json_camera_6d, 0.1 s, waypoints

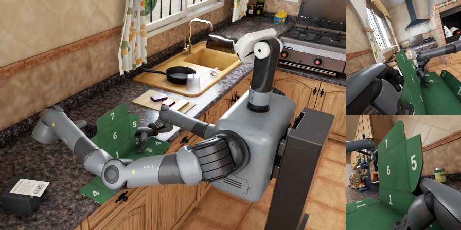R -189 150 1603, -35 84 -42, -88 -45 -16, 51, tips 18 15 121, 27 83 124, 6 83 125, -16 83 121. L -320 101 1406, 41 65 64, -26 76 -60, 38, tips 18 -21 123, 26 -75 125, 6 -76 124, -15 -77 121. Base. Camera 1866, 4 -86 -50
{"right": {"position": [-0.189, 0.150, 1.603], "rotation": [0.318, -0.313, -0.895, -0.879, -0.450, -0.156], "gripper": 0.051, "thumb": [0.018, 0.015, 0.121], "index": [0.027, 0.083, 0.124], "middle": [0.006, 0.083, 0.125], "ring": [-0.016, 0.083, 0.121]}, "left": {"position": [-0.320, 0.101, 1.406], "rotation": [0.874, -0.073, -0.480, -0.265, 0.757, -0.597], "gripper": 0.038, "thumb": [0.018, -0.021, 0.123], "index": [0.026, -0.075, 0.125], "middle": [0.006, -0.076, 0.124], "ring": [-0.015, -0.077, 0.121]}, "base": [0.000, 0.000, 0.000]}

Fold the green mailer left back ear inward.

{"right": {"position": [-0.187, 0.165, 1.607], "rotation": [0.330, -0.314, -0.890, -0.879, -0.445, -0.168], "gripper": 0.067, "thumb": [0.004, -0.001, 0.119], "index": [0.027, 0.080, 0.125], "middle": [0.006, 0.083, 0.125], "ring": [-0.016, 0.083, 0.121]}, "left": {"position": [-0.324, 0.102, 1.410], "rotation": [0.839, -0.035, -0.543, -0.339, 0.747, -0.572], "gripper": 0.016, "thumb": [0.018, -0.035, 0.120], "index": [0.025, -0.066, 0.123], "middle": [0.006, -0.072, 0.123], "ring": [-0.015, -0.072, 0.121]}, "base": [0.000, 0.000, 0.000]}
